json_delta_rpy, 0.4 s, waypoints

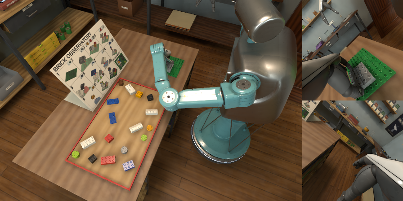R 419 -420 204, 0 0 -100, 98 -20 0, 96, tips 15 -12 123, 21 106 124, 4 106 125. L 533 -4 32, 0 0 -100, 3 100 0, 39, tips 15 -10 124, 15 -82 125, 6 -44 63. Base. Camera 309 808 888, 20 -51 -83, -93 -37 1

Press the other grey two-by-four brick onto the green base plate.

{"right": {"position": {"x": 0.5, "y": -0.2, "z": -0.1}}, "left": {"position": {"x": 0.4, "y": 0.9, "z": -18.5}, "rotation": {"roll": 0.1, "pitch": 0.2, "yaw": 0.0}, "grip": 0.25, "thumb": {"thumb_x": 1.9, "thumb_y": -30.7, "thumb_z": -5.3}, "index": {"index_x": 3.0, "index_y": 29.0, "index_z": -6.0}, "middle": {"middle_x": 0.0, "middle_y": -1.0, "middle_z": 0.0}}}
